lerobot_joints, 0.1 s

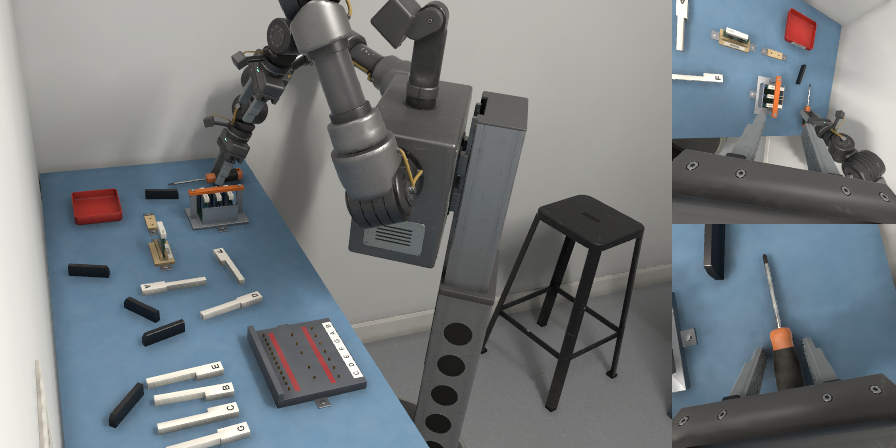R joints 104 41 -124 104 -41 -6 -67, 594 -255 17, 34 25 -91, 59 -80 0, 48. L joints 155 1 -110 119 -48 18 68, 427 -23 327, 49 -15 -86, 47 -78 40, 48. Torso joints 689. Base. Camera -78 1337 892, 17 -85 -50, -96 -25 9
{"right_j1.pos": 103.7, "right_j2.pos": 41.4, "right_j3.pos": -124.0, "right_j4.pos": 103.5, "right_j5.pos": -40.7, "right_j6.pos": -5.8, "right_j7.pos": -66.7, "right_grip.pos": 44, "left_j1.pos": 155.2, "left_j2.pos": 1.1, "left_j3.pos": -110.1, "left_j4.pos": 119.0, "left_j5.pos": -47.9, "left_j6.pos": 18.1, "left_j7.pos": 68.5, "left_grip.pos": 44, "t1.pos": 688.7, "forward.pos": 0.0, "left.pos": 0.0, "turn_left.pos": 0.0}

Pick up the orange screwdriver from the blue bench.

{"right_j1.pos": 103.6, "right_j2.pos": 41.5, "right_j3.pos": -124.0, "right_j4.pos": 103.5, "right_j5.pos": -40.7, "right_j6.pos": -5.8, "right_j7.pos": -66.8, "right_grip.pos": 7, "left_j1.pos": 155.2, "left_j2.pos": 1.1, "left_j3.pos": -110.1, "left_j4.pos": 119.0, "left_j5.pos": -47.9, "left_j6.pos": 18.1, "left_j7.pos": 68.5, "left_grip.pos": 44, "t1.pos": 688.7, "forward.pos": 0.0, "left.pos": 0.0, "turn_left.pos": 0.0}
